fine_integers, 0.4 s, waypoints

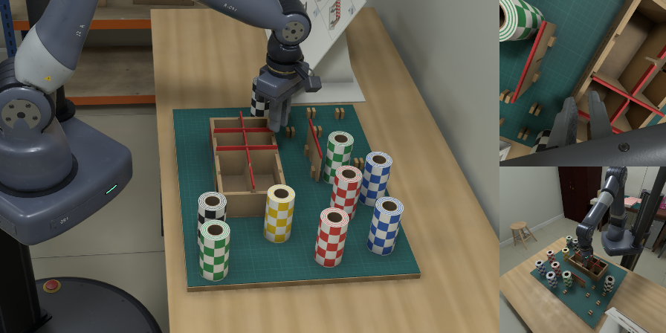R 380 353 991, 0 0 -100, 0 -100 0, 16. Base. Camera 1031 -662 1861, -44 63 -63, 79 61 6
37954,35341,99111,-31415,-75,18,1611,0,0,0

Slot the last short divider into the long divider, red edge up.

41113,41192,98060,-29833,9555,-25,1611,-1,2,2
